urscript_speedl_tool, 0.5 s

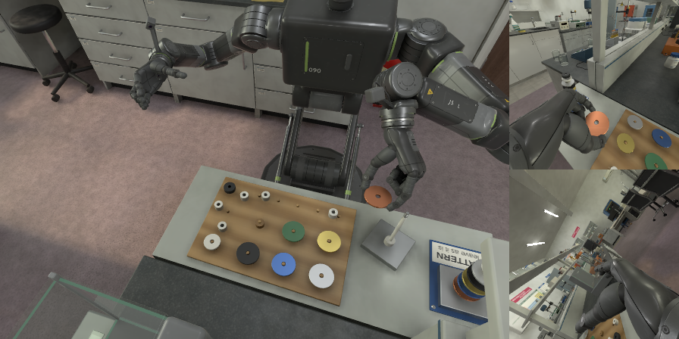R -251 469 643, 64 -15 -75, -76 -2 -65, 96, tips 15 -12 123, 21 106 124, 4 106 125, -13 107 122, -28 104 102. L 224 549 357, -44 82 -35, -60 2 80, 32, tips 15 -15 124, 15 -79 125, 6 -45 65, -10 -42 57, -22 -41 52. Base. Camera 1513, -4 78 62, 100 5 0

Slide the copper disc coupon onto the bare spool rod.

speedl(in_tool([0.001, -0.002, 0.000, 0.00, 0.00, 0.00]), a=5) # right
rq_move(0) # right
set_thumb([0.000, 0.000, 0.000]) # right
set_index([0.000, 0.000, 0.000]) # right
set_middle([0.000, 0.000, 0.000]) # right
set_ring([0.000, 0.000, 0.000]) # right
set_little([0.000, 0.000, 0.000]) # right
speedl(in_tool([-0.100, -0.110, -0.065, 0.14, 0.00, -0.21]), a=5) # left
rq_move(210) # left
set_thumb([0.000, 0.000, 0.000]) # left
set_index([0.000, 0.000, 0.000]) # left
set_middle([0.000, 0.000, 0.000]) # left
set_ring([0.000, 0.000, 0.000]) # left
set_little([0.000, 0.000, 0.000]) # left
set_base([0.000, 0.000, 0.000])
